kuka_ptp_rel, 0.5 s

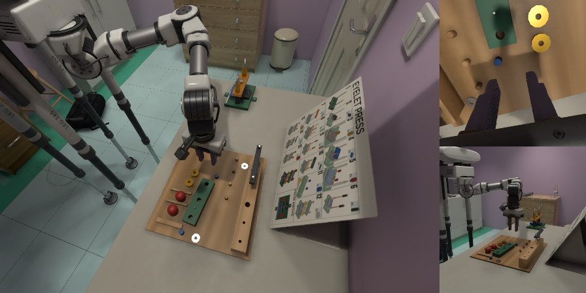R joints -32 99 91 104 81 86 24, 704 -177 107, 0 0 -100, -99 12 0, 32. Torso joints 609. Base. Camera 851 -489 639, -19 56 -81, 97 26 -5

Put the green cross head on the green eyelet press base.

PTP_REL {A1 6.94, A2 -1.29, A3 2.09, A4 -3.38, A5 1.49, A6 -1.26, A7 -3.39}
GRIP(56.2)
